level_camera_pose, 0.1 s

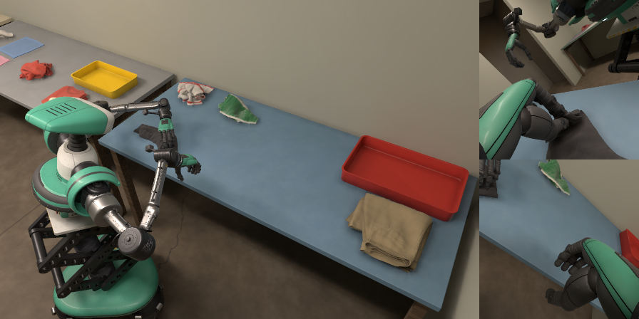R -256 1127 1118, -1 100 0, 54 0 84, 40, tips 15 19 124, 21 74 125, 4 75 126, -12 75 122, -28 77 109. L -414 1256 1450, 5 87 -49, -12 49 86, 0, tips 16 -38 124, 21 -52 126, 7 -51 126, -13 -47 122, -28 -49 109. Base. Camera 1296, -2 68 73, 100 3 0
R436782529499600500554500584040t500500500i500500500m500500500r500500500l500500500 L396814613505587451488549586000t500500500i500500500m500500500r500500500l500500500 B500500500

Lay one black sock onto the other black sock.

R436782529499600500554500584041t500499500i500499500l500501500 L396814613504588452488548587000t502481491i499508496m498500497r500492500l499493501
